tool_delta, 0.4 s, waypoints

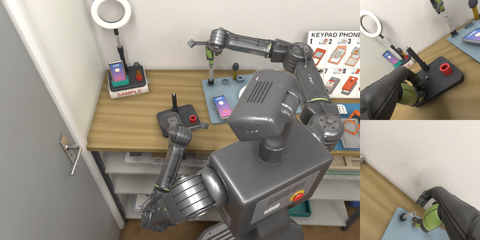R 85 993 1118, -1 100 0, -3 0 100, 34, tips 15 22 125, 23 71 125, 6 71 125, -10 40 66, -22 39 59. L -82 1116 847, -10 95 28, 31 30 -90, 2, tips 14 -40 123, 24 -56 125, 6 -56 125, -10 -40 66, -22 -39 60. Base. Camera 1148, -4 78 62, 100 5 0

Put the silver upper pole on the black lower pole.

R498501508499499500499t500500500i500500500m500501500r500500500l500500499 L499506515498499500522t500522504i500500500m500500500r500500500l500500500 B500500500
